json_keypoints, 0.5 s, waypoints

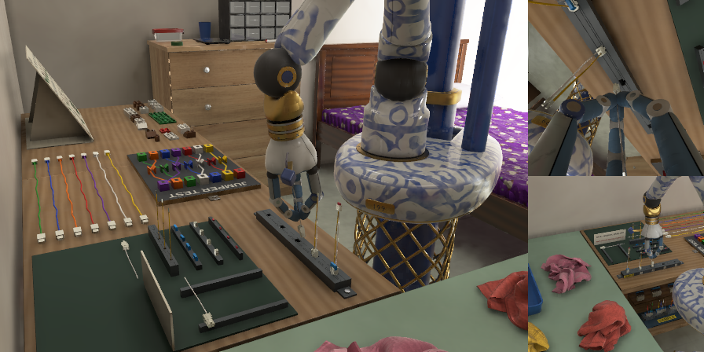R 396 -54 73, -17 10 -98, -5 -99 -9, 0, tips 0 -6 146, 7 4 146, -5 4 146. Camera 1073 298 430, -79 -50 -36, -54 84 1
{"arm": {"points": [417.0, -65.7, 191.0, 396.9, -44.0, 74.2, 395.9, -63.9, 72.4], "thumb": [0.0, -6.3, 145.7], "index": [7.4, 3.6, 146.4], "middle": [-5.3, 4.1, 146.4]}}

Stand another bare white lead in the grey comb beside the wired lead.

{"arm": {"points": [392.4, -50.7, 191.5, 394.8, -43.3, 71.4, 393.8, -63.3, 71.8], "thumb": [0.0, -5.3, 145.7], "index": [2.4, 1.6, 143.4], "middle": [-1.9, 3.5, 143.7]}}
